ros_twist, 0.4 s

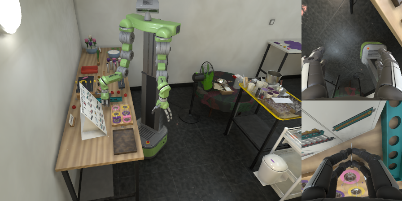R 488 -108 41, 1 -1 -100, -84 -54 0, 0, tips 18 -5 147, 18 7 147, -18 7 147, -18 -7 146. L 397 429 143, 0 0 -100, 0 -100 0, 126, tips 18 74 147, 18 -74 147, -18 -74 147, -18 74 147. Base. Camera 1407 1015 1122, -67 -46 -58, -59 81 4

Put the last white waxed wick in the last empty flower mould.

right_twist: {linear: {x: 0.000, y: -0.001, z: 0.007}, angular: {x: 0.00, y: 0.00, z: 0.00}}
right_gripper: {position: 0.000}
right_thumb: {thumb_x: 0.000, thumb_y: 0.000, thumb_z: 0.000}
right_index: {index_x: 0.000, index_y: 0.000, index_z: 0.000}
right_middle: {middle_x: 0.000, middle_y: 0.000, middle_z: 0.000}
right_ring: {ring_x: 0.000, ring_y: 0.000, ring_z: 0.000}
left_twist: {linear: {x: 0.000, y: 0.000, z: 0.000}, angular: {x: 0.00, y: 0.00, z: 0.00}}
left_gripper: {position: 0.126}
left_thumb: {thumb_x: 0.000, thumb_y: 0.000, thumb_z: 0.000}
left_index: {index_x: 0.000, index_y: 0.000, index_z: 0.000}
left_middle: {middle_x: 0.000, middle_y: 0.000, middle_z: 0.000}
left_ring: {ring_x: 0.000, ring_y: 0.000, ring_z: 0.000}
cmd_vel: {linear: {x: 0.000, y: 0.000}, angular: {z: 0.000}}
